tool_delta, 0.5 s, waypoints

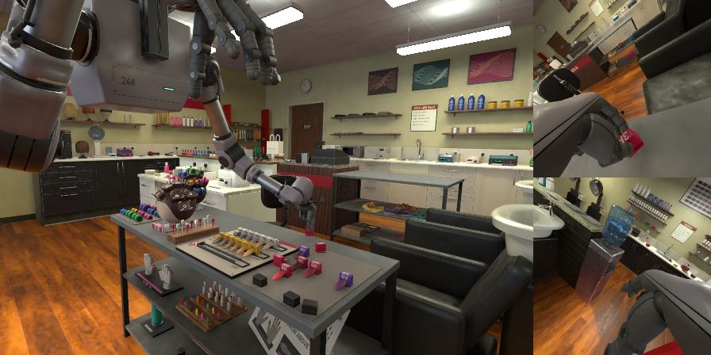R -48 -73 366, 12 99 7, 84 -7 -53, 96, tips 15 -12 123, 26 105 124, 5 106 125, -16 106 122, -40 102 103. L 195 374 1212, 0 100 2, -37 1 -93, 12, tips 16 -33 124, 22 -61 125, 5 -59 126, -11 -40 64, -27 -38 58. Base. Camera 431, 0 13 99, 100 -1 0

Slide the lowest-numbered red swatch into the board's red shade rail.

R500500500 L516561465506501572488t502480493i499510497m500512495r500500494l500500497 B500500500
